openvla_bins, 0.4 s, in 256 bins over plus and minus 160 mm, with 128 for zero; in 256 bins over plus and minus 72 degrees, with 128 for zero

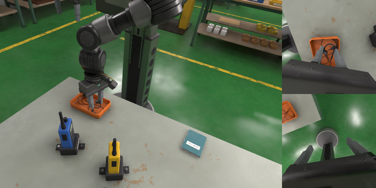R -334 -365 870, -11 76 64, -84 -42 35, 110. L -185 36 778, -10 76 64, -67 43 -61, 35. Camera 599, 11 -76 -64

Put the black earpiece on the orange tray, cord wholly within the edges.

128 128 128 128 128 128 255 120 132 141 128 128 128 64
